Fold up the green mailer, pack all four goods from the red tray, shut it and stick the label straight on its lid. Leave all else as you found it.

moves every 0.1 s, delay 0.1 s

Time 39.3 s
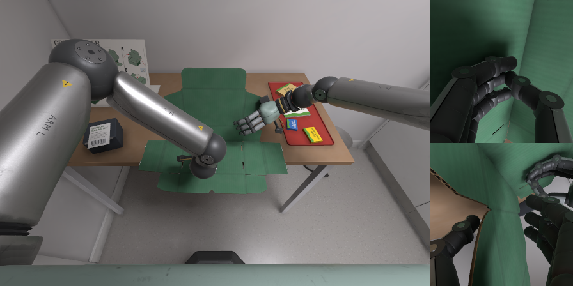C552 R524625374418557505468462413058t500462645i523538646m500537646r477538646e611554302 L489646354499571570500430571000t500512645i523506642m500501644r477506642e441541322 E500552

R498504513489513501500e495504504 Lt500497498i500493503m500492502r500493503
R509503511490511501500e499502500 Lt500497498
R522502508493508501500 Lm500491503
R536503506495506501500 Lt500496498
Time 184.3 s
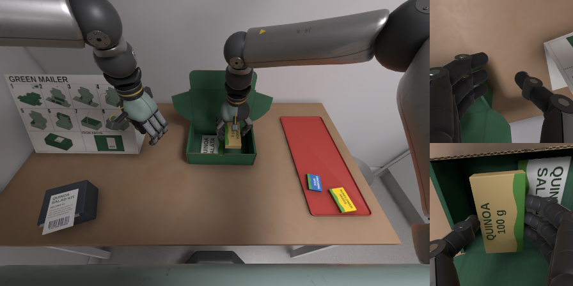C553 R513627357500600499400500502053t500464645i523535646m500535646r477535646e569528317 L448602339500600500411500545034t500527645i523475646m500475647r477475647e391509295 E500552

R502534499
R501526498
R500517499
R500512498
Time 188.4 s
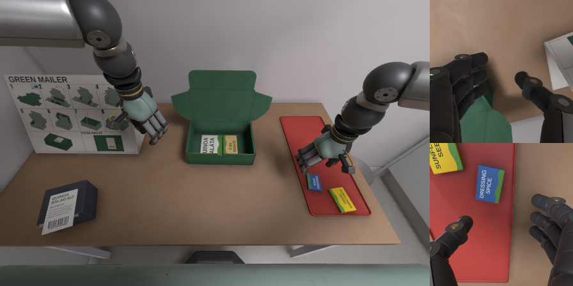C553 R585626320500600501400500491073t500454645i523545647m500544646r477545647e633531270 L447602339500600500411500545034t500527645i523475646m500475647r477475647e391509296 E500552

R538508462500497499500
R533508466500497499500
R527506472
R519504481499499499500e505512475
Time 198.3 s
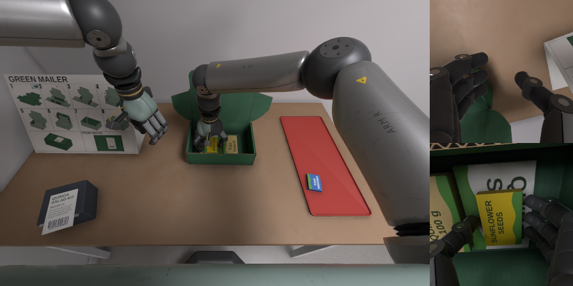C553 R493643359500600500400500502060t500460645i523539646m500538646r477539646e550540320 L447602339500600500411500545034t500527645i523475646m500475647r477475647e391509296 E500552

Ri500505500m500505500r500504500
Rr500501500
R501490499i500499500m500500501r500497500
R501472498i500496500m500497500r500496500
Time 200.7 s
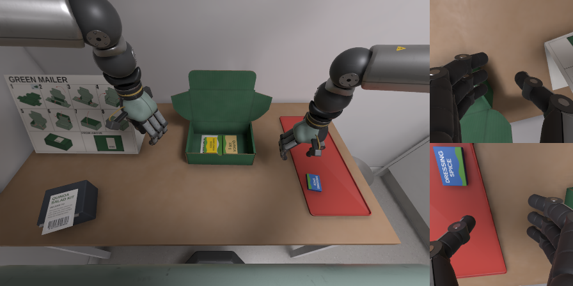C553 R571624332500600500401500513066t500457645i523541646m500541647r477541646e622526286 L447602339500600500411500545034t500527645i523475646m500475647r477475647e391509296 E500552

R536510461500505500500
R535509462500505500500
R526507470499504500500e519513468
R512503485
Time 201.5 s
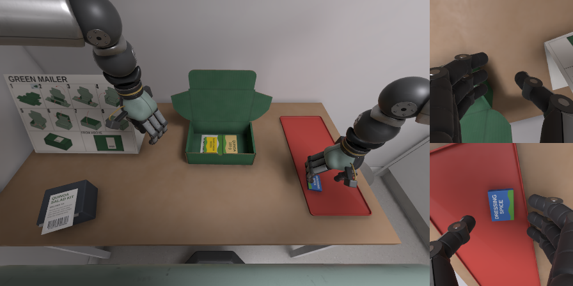C553 R585628316500600500402500520066t500457645i523541646m500541647r477541646e635533267 L447602339500600500411500545034t500527645i523475646m500475647r477475647e391509296 E500552

hold
hold
R500498499
hold
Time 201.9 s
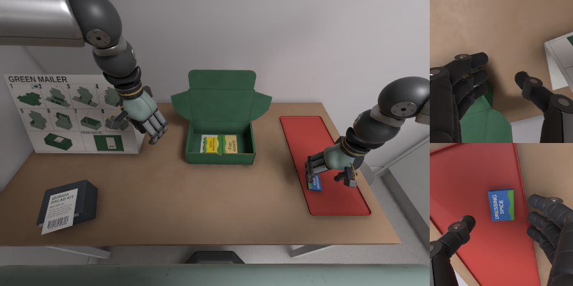C553 R585628316500600500402500520066t500457645i523541646m500541647r477541646e635533267 L447602339500600500411500545034t500527645i523475646m500475647r477475647e391509296 E500552

R500499499
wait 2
R505514501t500497500i500504500m500503500r500503500
R509528503t500496500i500505500m500504500r500504500
R509528503
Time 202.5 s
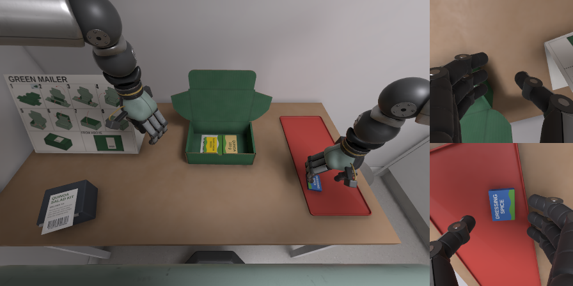C553 R587633317500600500402500520069t500456645i523543646m500542647r477543646e635536268 L447602339500600500411500545034t500527645i523475646m500475647r477475647e391509296 E500552

R506522502e500513504
R502517500e500513504
R500512498e500510503
R503506498e501507499
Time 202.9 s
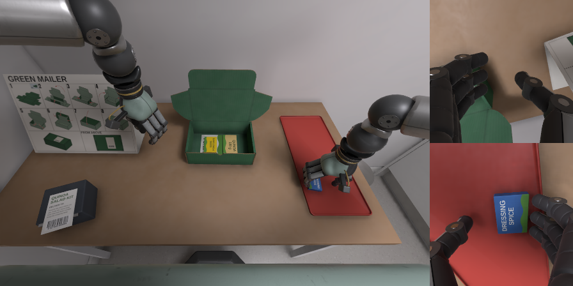C553 R589642317500600500402500520073t500454645i523545646m500545647r477545646e635541269 L447602339500600500411500545034t500527645i523475646m500475647r477475647e391509296 E500552

R507503498500500500500e503508495
R507503498e502504497
R506504497e502502497
R504502498
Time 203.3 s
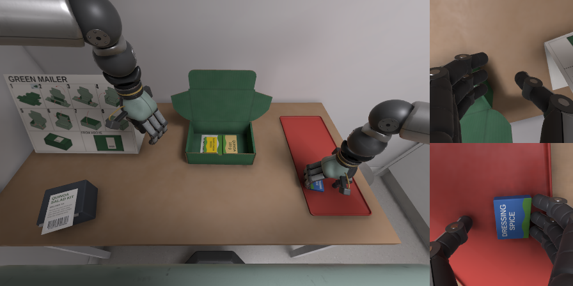C553 R592645317500600500402500520074t500454645i523545646m500545647r477545646e636543266 L447602339500600500411500545034t500527645i523475646m500475647r477475647e391509296 E500552

hold
hold
Rt500502500i500498500m500498500r500498500
Rt500505500i500494500m500495500r500495500
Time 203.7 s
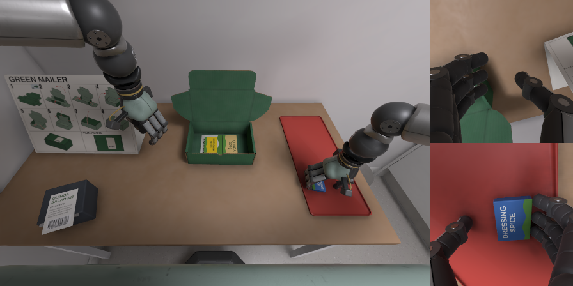C553 R593645317499600500402499520075t500454645i523545646m500546646r477546646e637543266 L447602339500600500411500545034t500527645i523475646m500475647r477475647e391509296 E500552

Rt500505500
Rt500505500i500495500m500495500r500494500
Rt500505500i500495500m500495500r500495500
Rt500505500i500495500m500495500r500495500
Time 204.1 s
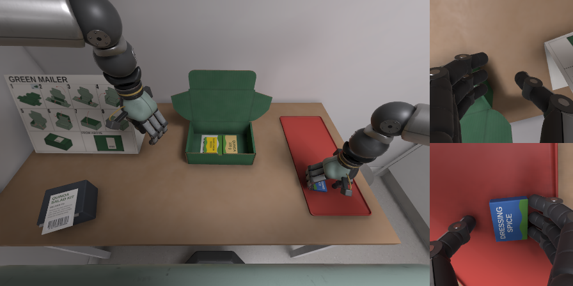C553 R593645317499600500402499520065t500459645i523540646m500542646r477541646e637543266 L447602339500600500411500545034t500527645i523475646m500475647r477475647e391509296 E500552

Rt500505500i500495500m500495500r500495500
Rt500505500i500495500m500495500r500495500
Rt500505500i500495500m500495500r500495500
Rt500505500i500495500m500495500r500495500
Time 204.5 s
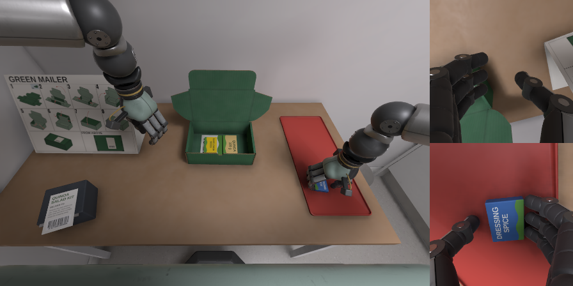C553 R593645317499600500402499520055t500464645i523535646m500537646r477536646e637543266 L447602339500600500411500545034t500527645i523475646m500475647r477475647e391509296 E500552

Rt500505500i500495500m500495500r500495500
Rt500505500i500496500m500495500r500495500
Rt500505500i500495500m500495500r500495500
Rt500505500m500496500r500496500
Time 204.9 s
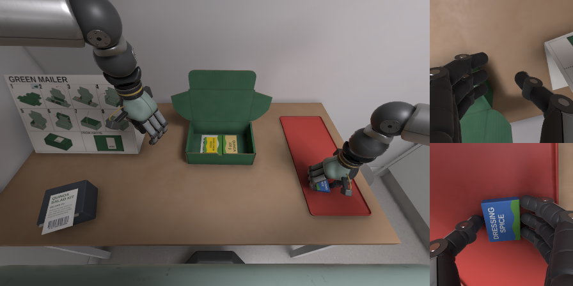C553 R593645317500600500402500520045t500468645i523530646m500532646r477531646e637543266 L447602339500600500411500545034t500527645i523475646m500475647r477475647e391509296 E500552

Rt500505500i500496500m500495500r500496500
Rt500501500i500501500r500501500
Rt500502499i500500501m500501500r500500501
Rt500506499i500498500m500499500r500498500
Rt500510497i500495499m500497499r500495499
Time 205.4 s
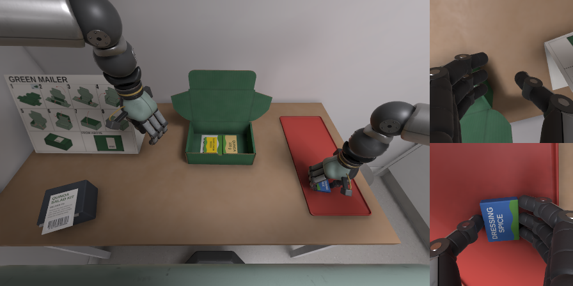C553 R593645317500600500402500520043t500469645i523529647m500530646r477530647e636543266 L447602339500600500411500545034t500527645i523475646m500475647r477475647e391509296 E500552

Rt500512497i500494499m500494499r500494499
hold
Ri500494499
Rr500494499
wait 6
R499494498
R499485500
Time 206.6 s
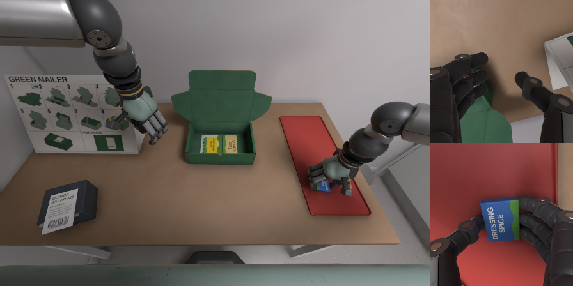C553 R593645317500600500402500520041t500471645i523528646m500529646r477530646e637543266 L447602339500600500411500545034t500527645i523475646m500475647r477475647e391509296 E500552

R499474507
R499467515
R499461522
R499461524
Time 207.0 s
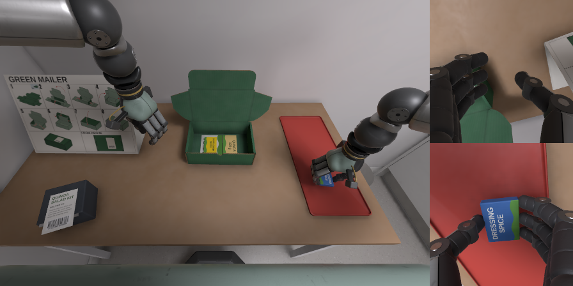C553 R593633321500600500402500520041t500471645i523528646m500529646r477530646e635539267 L447602339500600500411500545034t500527645i523475646m500475647r477475647e391509296 E500552

R499475515
R500490505
hold
R500499499
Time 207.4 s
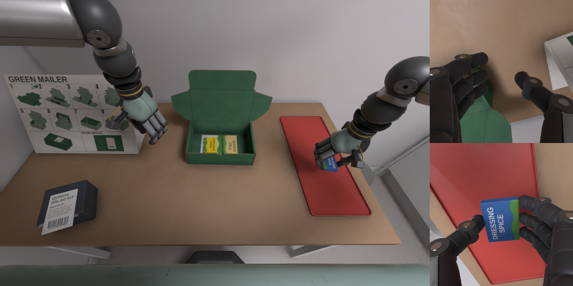C553 R593624327500600500402500520041t500471645i523528646m500529646r477530646e634536269 L447602339500600500411500545034t500527645i523475646m500475647r477475647e391509296 E500552

hold
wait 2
R498500500
hold
R499499499
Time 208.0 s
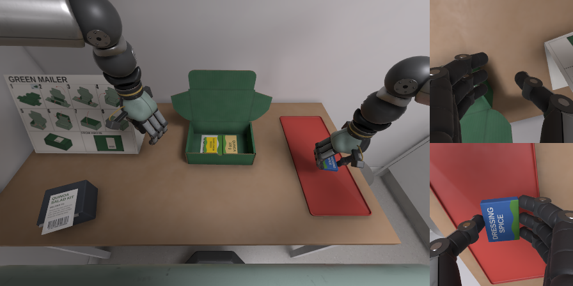C553 R593625327500600500402500520041t500471645i523528646m500529646r477530646e634536270 L447602339500600500411500545034t500527645i523475646m500475647r477475647e391509296 E500552

hold
hold
R481497511500498500500e487489521
R463494523500495500500
R455493528500494499500
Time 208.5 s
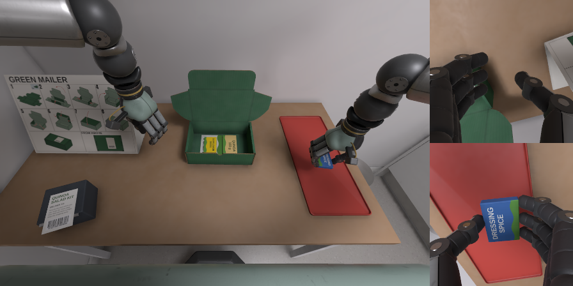C553 R585624332500600500401500516041t500471645i523528646m500529646r477530646e629532278 L447602339500600500411499545034t500527645i523475646m500475647r477475647e390509296 E500552

R454493529500495500500e465482542
R456493527500495500500e462480538
R457493527501495500500e461484535
R455493527501495500500
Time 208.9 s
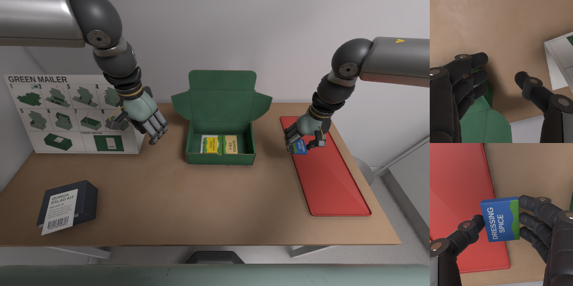C553 R566621344501600499400501509041t500471645i523528646m500529646r477530646e614525294 L447602339500600500411500545034t500527645i523475646m500475647r477475647e391509296 E500552

R454494525501495501500
R454496519500496501500
R452497515500497500500
R450499509e459499522
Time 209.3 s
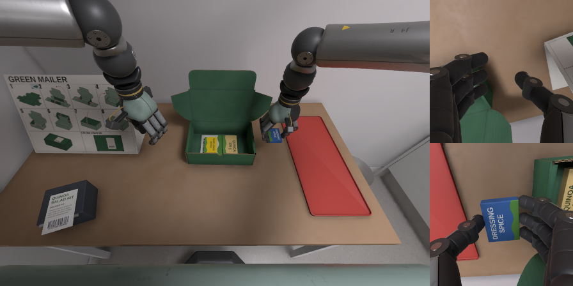C553 R546620354500600499400500502041t500471645i523528646m500529646r477530646e597524306 L447602339500600500411500545034t500527645i523475646m500475647r477475647e391509295 E500552

R447500506e459499519
R448501504e459502517
R449502503e458504515
R453505503
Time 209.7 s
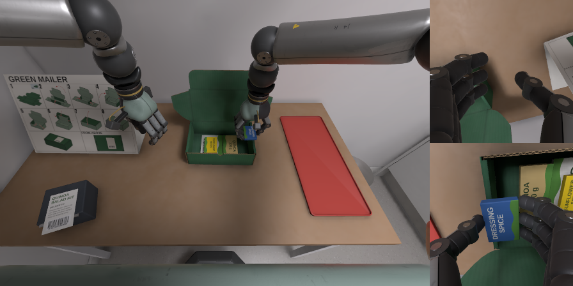C553 R524621356500600499400500502041t500471645i523528646m500529646r477530646e579524314 L447602339500600500411500545034t500527645i523475646m500475647r477475647e391509295 E500552

R461512503
R478524501
R494534500
R502534499501500501500
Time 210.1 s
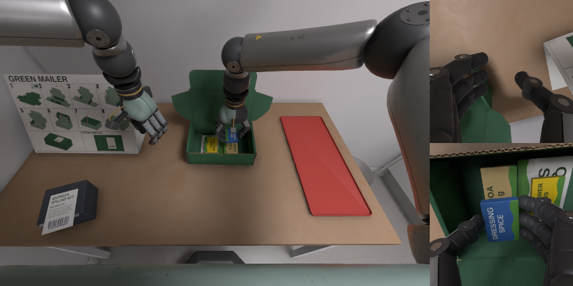C553 R513630358501600499400501502041t500471645i523528646m500529646r477530646e569531318 L447602339500600500411500545034t500527645i523475646m500475647r477475647e391509295 E500552

R502527499
R501518499
R500512498
R500505499
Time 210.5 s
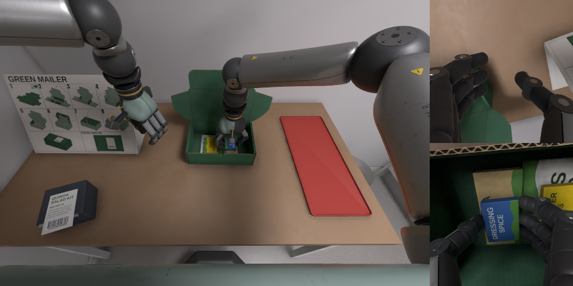C553 R513640357500600500400500502041t500471645i523528646m500529646r477530646e569537319 L447602339500600500411500545034t500527645i523475646m500475647r477475647e391509295 E500552

R501501499
hold
hold
Rt500508498i500495499m500496499r500495499
Rt500503500i500498500m500499500r500498500
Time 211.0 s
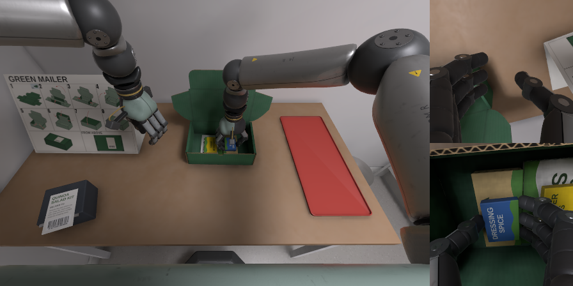C553 R513640358500600500400500502041t500471645i523528646m500529646r477530646e569537319 L447602339500600500411500545034t500527645i523475646m500475647r477475647e391509295 E500552

Rt500499500i500501500m500501500r500501500
hold
Rt500499500i500502500m500501500r500501500
Rm500501500r500501500
Rt500497500i500504501m500503500r500503500
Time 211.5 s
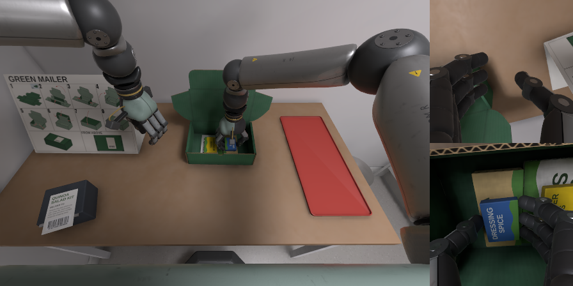C553 R513640358500600500400500502044t500468645i523529646m500530646r477531646e569537319 L447602339500600500411500545034t500527645i523475646m500475647r477475647e391509295 E500552

Rt500494500i500508501m500505500r500505500
Ri500509501
Ri500510501r500502500
Ri500503500
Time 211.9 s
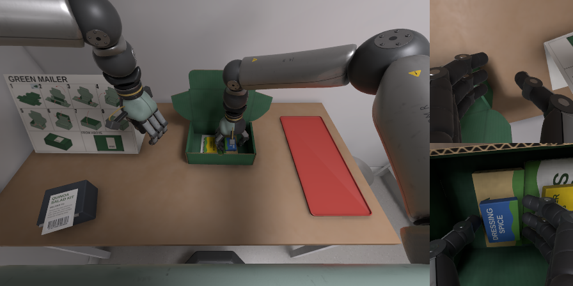C553 R513640358500600500400500502053t500464645i523537647m500535646r477535646e569537319 L447602339500600500411500545034t500527645i523475646m500475647r477475647e391509295 E500552

Rt500499500i500499500
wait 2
R500496499
R500481499
R501464499
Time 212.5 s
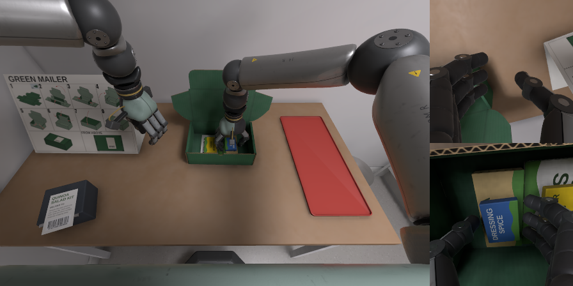C553 R513639357500600500400500502054t500463645i523536647m500535646r477535646e569535319 L447602339500600500411500545034t500527645i523475646m500475647r477475647e391509295 E500552

R504455498
R509457496e506471492
R520462494e514470489
R532467492t500502500i500498500m500499500r500498500e525474486
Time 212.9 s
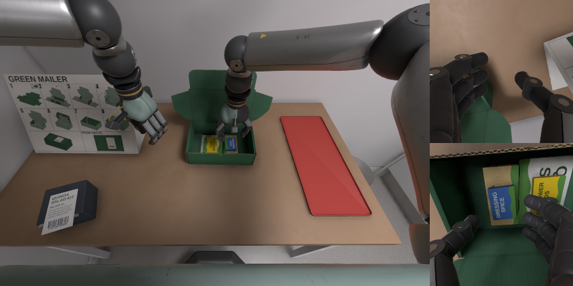C553 R515621357500600500400500502054t500463645i523536647m500535646r477535646e574523315 L447602339500600500411500545034t500527645i523475646m500475647r477475647e391509295 E500552

R538473493500496500500t500505500i500495500m500495500r500495500
R537477495499492500500t500509500i500491500m500492500r500492500
R532480498499487500500t500505500i500495500m500495500r500495500
R527483501500483500500t500505500i500495500m500495500r500495500
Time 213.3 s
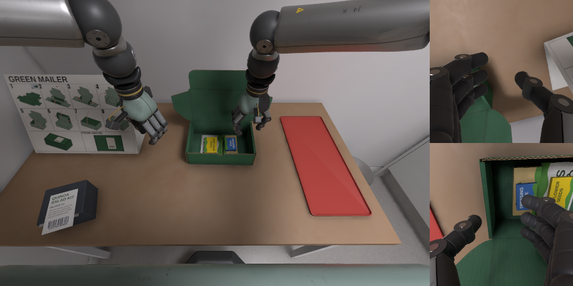C553 R530610355500600500400500494044t500468645i523530647m500530646r477530647e586516308 L447602339500600500411500545034t500527645i523475646m500475647r477475647e391509296 E500552

R525484502500482499500t500502500i500499500m500499500r500499500
R525485502500482499500t500505499i500497500m500498500r500498500
R525484502500482500500t500503500i500497500m500498500r500498500
R526484502500482500500t500503499e509488489
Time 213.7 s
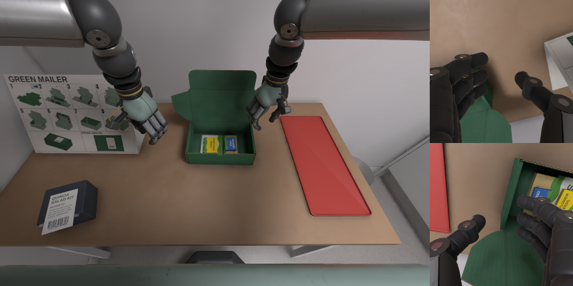C553 R542603356500600500406500467038t500472645i523527647m500527646r477527646e593512303 L447602339500600500411500545034t500527645i523475646m500475647r477475647e391509295 E500552

R526484502500482500500t500507498i500496499m500496499r500496499
R524485502500483500500t500501500i500499500m500500501r500500501
R515491501500489500500t500499501m500500501r500500501
Ri500501500
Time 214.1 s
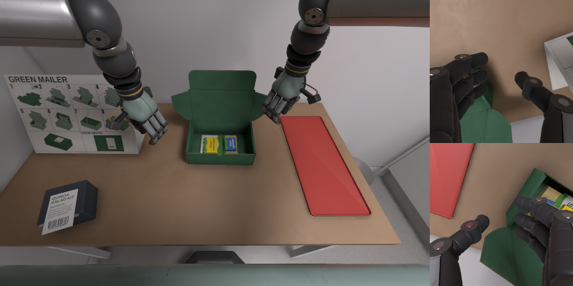C553 R552597357499600500417500444032t500475644i523524646m500525647r477525647e596508299 L447602339500600500411500545034t500527645i523475646m500475647r477475647e391509296 E500552

Rm500499500
Rr500499499
R499499499500500499500 L501499499500501500500
R498499498500496500500 L505497498500507499500
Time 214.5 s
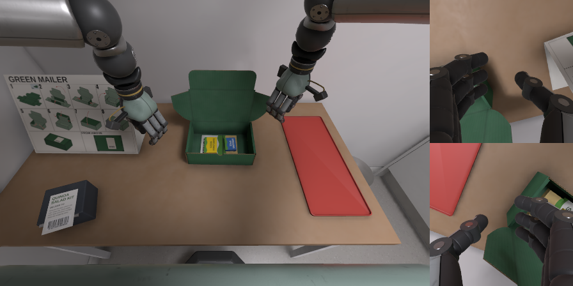C553 R552597357500600500418500443034t500474645i523525646m500525647r477525647e596508299 L447602339500600500411500545034t500527645i523475646m500475647r477475647e391509296 E500552

R496499498500491500500 L508495497501514499500
R495500498500489500500 L510494497501518500500
R495500498501489501500 L511495497501519500500
R495499498501489501500 L510495498500518499500e508494501
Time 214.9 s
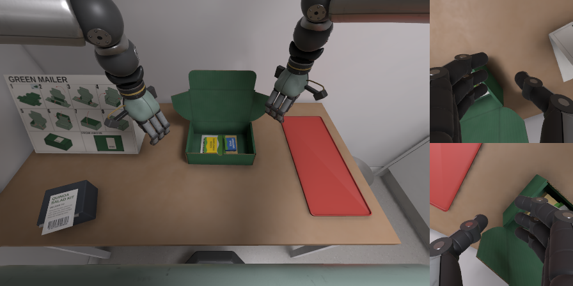C553 R551597357500600500426500433034t500473645i523525646m500525647r477524646e596507299 L451600338501600501423500563034t500527645i523475646m500475647r477475647e393508296 E500552

R495499498500489501500 L510495497500518499500
R495499498500489500500 L510494497501518499500
R495499498501490500500 L510494498501518499500
R495499498501490501500 L510494503501518500500
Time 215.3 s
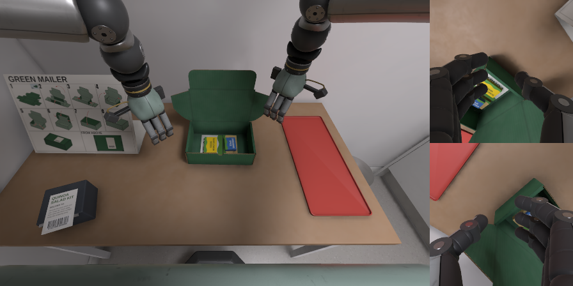C553 R548597357499600501438500422034t500473645i523525646m500525647r477524646e595507299 L455598338502600501442500582034t500527645i523475646m500475647r477475647e395505296 E500552

R495499498500489501500 L510494510501517500500
R495499498500489500500 L508492523500516499500
R495499500501489500500e493495501 L506491535500517499500
R495498503501489501500 L505490545501517499500
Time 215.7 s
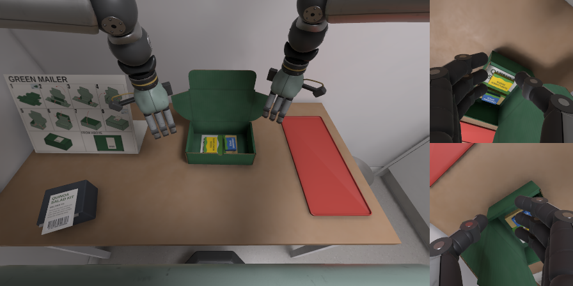C553 R546597356498600501451500413034t500473645i523525646m500525647r477524646e593505299 L459595345504600501465500594034t500527645i523475646m500475647r477475647e402503299 E500552

R495496507500489501500 L505490549501517500500e536496515
R495493514500486501500 L505489550501516500500e542497516
R496490522501483501500 L505490549501516500500e543501516
R496488528501481501500 L504495542501514499500e539507516
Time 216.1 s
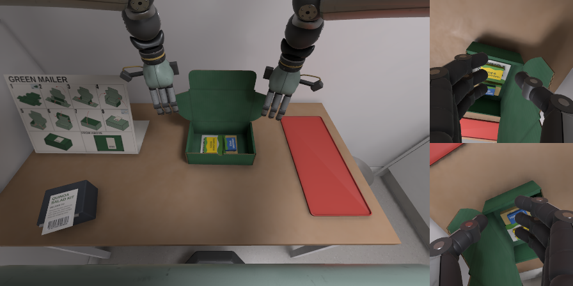C553 R544595361496600501469500405034t500473645i523525646m500525647r477524646e588504301 L461591366505600501489500599034t500527645i523475646m500475647r477475647e418503305 E500552

R495487531501481500500 L503502533501511499500
R495491529501484500500 L501513518
R496498523501487501500e478512515 L499521505e500520511
R498510513501492500500e490517513 L499525499501500500500e493521510
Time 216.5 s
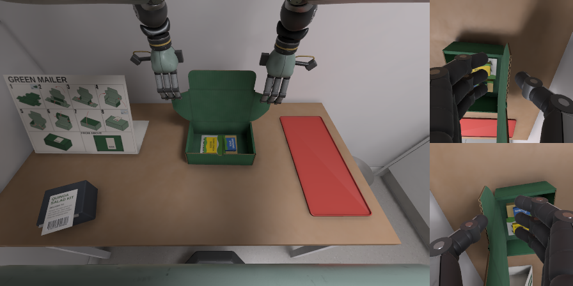C553 R542591374495600501494500400034t500473645i523525646m500525647r477524646e577505305 L463595378505600500502500600034t500527645i523475646m500475647r477475647e425508310 E500552

R499521504 L499524498t500498500m500503500r500503500
R500525500 L501514498t500494500i500504501m500506500r500506500
R501525498 L501504498
R500515498 Lt500494500i500505500m500506500r500506500
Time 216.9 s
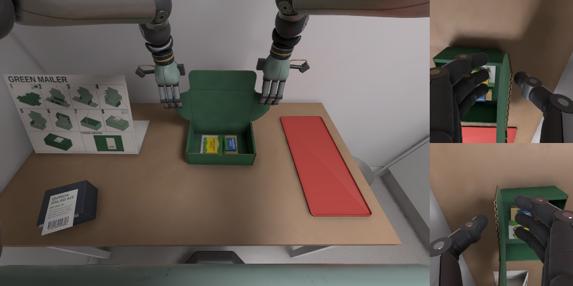C553 R542600377495600501499501400034t500473645i523525646m500525647r477524646e578511308 L463603378506600501502499600027t500524645i523477647m500479647r477479647e423512311 E500552

Lt500494500i500506500m500506500r500506500
Lt500494500i500506500m500506500r500506500
Rt500502500i500499500m500497500r500499500 Lt500494500i500506500m500506500r500506500
Rt500505500i500495500m500494500r500496500 Lt500494500i500506500m500506500r500506500
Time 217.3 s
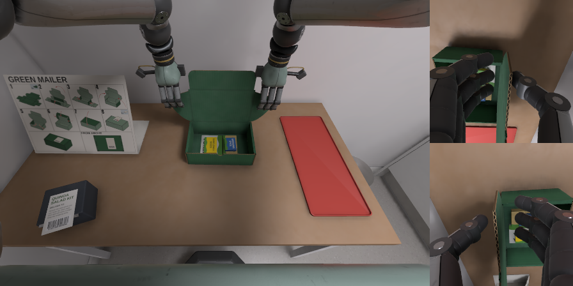C553 R542603377495600501499501400034t500473645i523525646m500525647r477524646e578512309 L463603378506600501502499600015t500518645i523483647m500485647r477485647e423512311 E500552

Rt500505500 Lt500499500i500506500m500506500r500506500
Rt500505500i500495500m500494500r500496500 Li500506499m500506499r500506499
Rt500505500i500495500m500494500r500496500 Li500506499m500506499r500506499
Rt500505500i500495500m500494500r500496500 Li500506500
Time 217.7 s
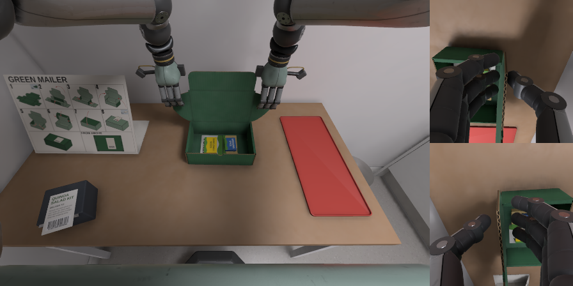C553 R542603377495600501499501400022t500479645i523520646m500518647r477520646e578512309 L463603378505600501502499600006t500515645i523490647m500492647r477492647e423512311 E500552

Rt500505500i500495500m500494500r500496500 Lm500503500r500503500
Rt500505500i500495500m500494499r500496500 Lt500496499i500500499m500501500r500501500
Rt500505500i500495500m500494499r500496500 Lt500489496i500503498m500504498r500504498
Rt500505500i500495500m500494500r500496500 Lt500496500i500502500m500501500r500501500
